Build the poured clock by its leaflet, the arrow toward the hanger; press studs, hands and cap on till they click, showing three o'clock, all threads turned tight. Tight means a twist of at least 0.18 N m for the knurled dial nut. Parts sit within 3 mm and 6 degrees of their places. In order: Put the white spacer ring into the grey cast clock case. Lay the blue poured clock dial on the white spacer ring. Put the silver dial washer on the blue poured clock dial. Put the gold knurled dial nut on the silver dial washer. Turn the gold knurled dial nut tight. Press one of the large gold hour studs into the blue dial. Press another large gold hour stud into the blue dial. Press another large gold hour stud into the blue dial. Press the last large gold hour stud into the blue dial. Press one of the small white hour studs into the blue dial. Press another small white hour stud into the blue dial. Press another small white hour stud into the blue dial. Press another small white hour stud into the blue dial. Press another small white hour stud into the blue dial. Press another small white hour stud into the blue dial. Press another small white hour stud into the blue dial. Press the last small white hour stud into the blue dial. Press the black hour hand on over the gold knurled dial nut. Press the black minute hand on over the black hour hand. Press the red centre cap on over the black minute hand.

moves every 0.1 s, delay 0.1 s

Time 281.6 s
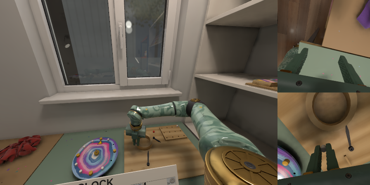C520 R493624354501600500598499481012e564556346 L358601252500600500483500599070e384557185

R447501473
R450503475
R457505478
R468506483
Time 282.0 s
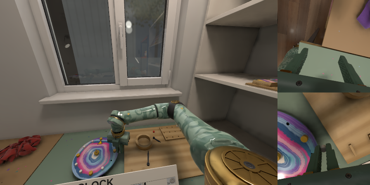C520 R471625343501600500598499481012e543560349 L358601252500600500483500599070e384557185

R479505489
R490503494
R497501498
hold
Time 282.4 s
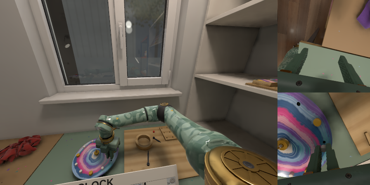C520 R461627338500600500598500481012e532562348 L358601252500600500483500599070e384557185

hold
hold
R501499500
hold
R501499500
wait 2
R502504500
R503509501
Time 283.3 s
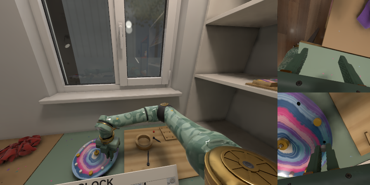C520 R461627338500600500598500481012e533562348 L358601252500600500483500599070e384557185

R502510501
R501508500e498500500
R500507499501500500500
R500505499
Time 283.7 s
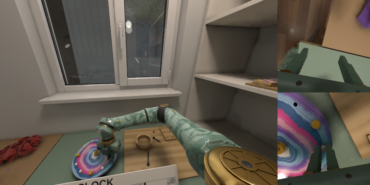C520 R462631339500600500598500481012e533563348 L358601252500600500483500599070e384557185

hold
R501500500
hold
hold
R501503500
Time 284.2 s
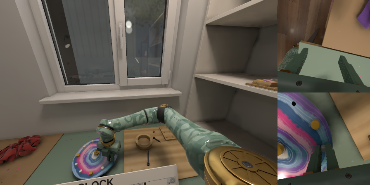C520 R462632339500600500598500481012e533564348 L358601252500600500483500599070e384557185

R500506500
R500508500
R501510500
R501510500
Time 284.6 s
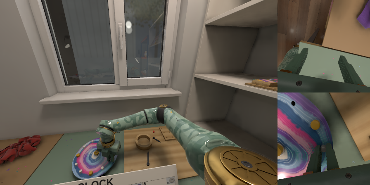C520 R461633339500600501598500481012e532564348 L358601252500600500483500599070e383557185

hold
R501505500
R501502500
R501501500
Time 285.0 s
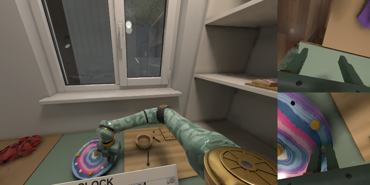C520 R461633339500600501598500481012e532564348 L358601252500600500483500599070e383557185

hold
hold
R501501500500500500513
hold
hold
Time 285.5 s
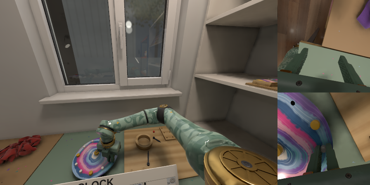C520 R462633339500600500598500481025e533564347 L358601252500600500483500599070e384557185

hold
R500494500
R501484500
R510478506
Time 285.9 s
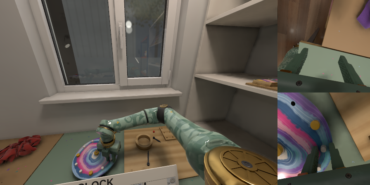C520 R462631339500600500598500481025e533563348 L358601252500600500483500599070e384557185

R525480515501500500500
R539486523502500499500
R547493529503500499500
R551498531504500499500
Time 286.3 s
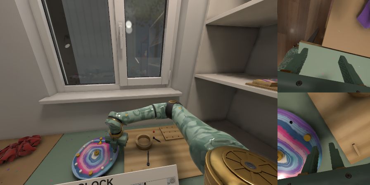C520 R474625346500600503598500481025e543559349 L358601252500600500483500599070e383557185

R553500532504500499500
R553499532503500499500
R553499532503500499500
R553499532504500499500
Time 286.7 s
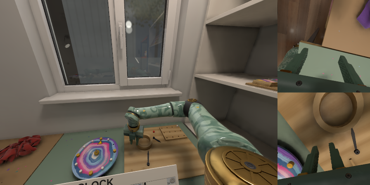C520 R496624360501600508598501481025e564556346 L358601252500600500483500599070e383557185

R552499532504500498500
R552498532504500498500
R552499532504500499500
R553499531504501499503
